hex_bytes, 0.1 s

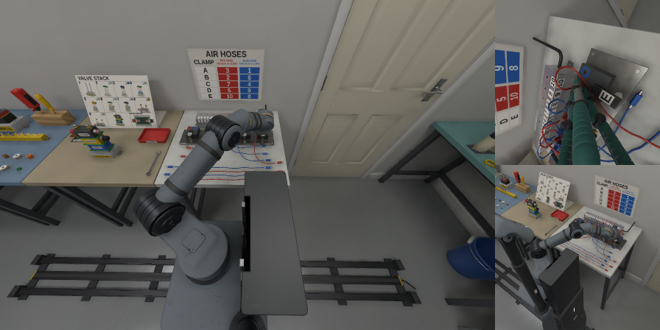R 71 629 772, 1 69 72, 86 36 -36, 15. Base. Head -89 52. Camera 1547, 0 79 61, 100 0 0

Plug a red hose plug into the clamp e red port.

8118027F880D802813CEC800800800800800
